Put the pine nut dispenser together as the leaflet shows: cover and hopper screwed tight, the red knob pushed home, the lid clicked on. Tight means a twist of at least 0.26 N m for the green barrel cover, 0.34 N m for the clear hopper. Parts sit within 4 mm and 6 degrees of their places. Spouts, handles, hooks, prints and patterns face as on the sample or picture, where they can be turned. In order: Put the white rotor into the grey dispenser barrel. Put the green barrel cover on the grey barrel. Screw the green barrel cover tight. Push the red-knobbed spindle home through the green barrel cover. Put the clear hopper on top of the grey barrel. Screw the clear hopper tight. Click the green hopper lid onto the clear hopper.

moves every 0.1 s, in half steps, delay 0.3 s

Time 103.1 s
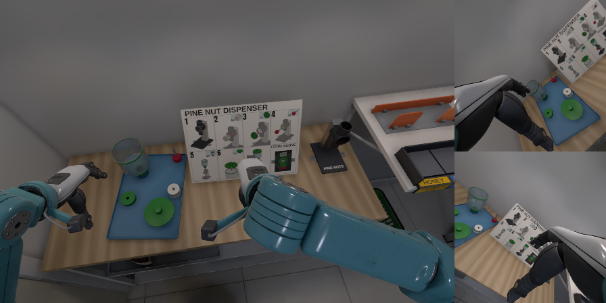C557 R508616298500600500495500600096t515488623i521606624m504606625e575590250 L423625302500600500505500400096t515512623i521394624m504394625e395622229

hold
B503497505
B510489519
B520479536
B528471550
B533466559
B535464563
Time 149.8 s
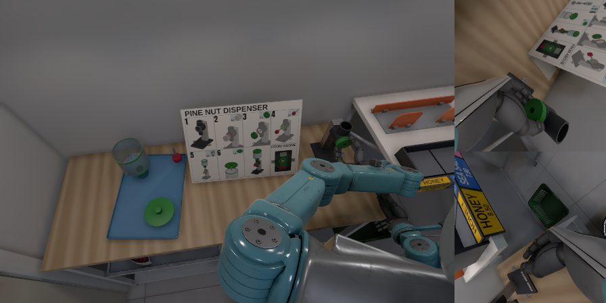C557 R624687327487500599538592505007t515536624i521558625m504558625e673627260 L598674368487499599539408504047t514485624i520423626m503423626e551633313

L500504500508500441500t501504500m501492499
L498504501511500413500i500497499m501496499
L500502500515502396500m501500500
L500500500517502391500i501500500
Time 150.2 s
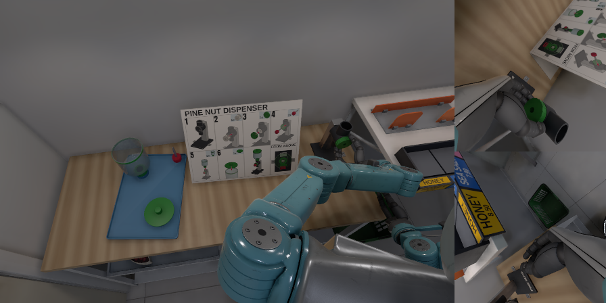C557 R624687327487500599538592505007t515536624i521558625m504558625e673627260 L598674368487499599530405503054t515489624i521419626m503419626e548633315

L503502501517500391500
L503502501515500389500
L502502499517502388500
L502500499518502390500i500501500
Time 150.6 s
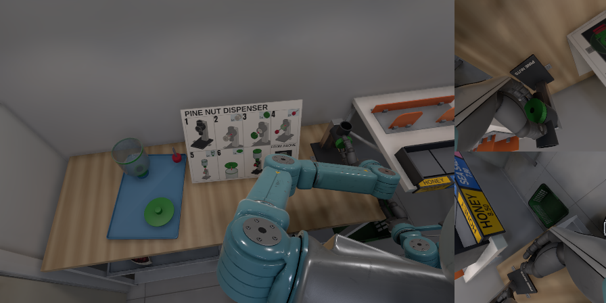C557 R624687327487500599538592505007t515536624i521558625m504558625e673627260 L598674368486499599460408494060t515491624i521416625m504416625e528640321

L503500498518502392500t500496500i500503500m500503500e469542458
L503502498516502405500t500494500i500505500m500505500
L504502500513502423500i500505500m500505500
L502502499506502454500t500495500i500505500m500505500
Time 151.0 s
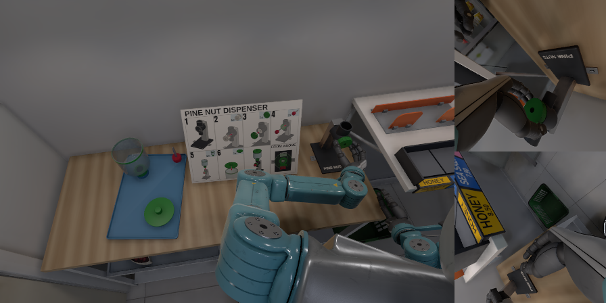C557 R624687327487500599538592505007t515536624i521558625m504558625e673627260 L598674368486500599406467487060t515491624i521415625m504416625e513650315

L502500499501502487500t500501500i500505500m500505500
L500500500498500523500i500505500m500505500
L499502503494498551500i500505500m500505500e493486519
L497502502489498577500t501493500m500502500
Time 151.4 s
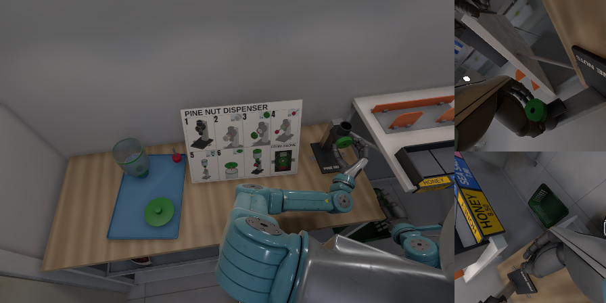C557 R624687327487500599538592505007t515536624i521558625m504558625e673627260 L598674368487500599403522487050t515486624i521421625m504421625e512655309

L497502502485498597500t501479497i499512498m500506498e512468538
L497500502484498607500t502466492i499520494m500510496
L497500502483500609500t503464490i499524493m500513496
L496500500483500612500t502464490i499526493m501514496
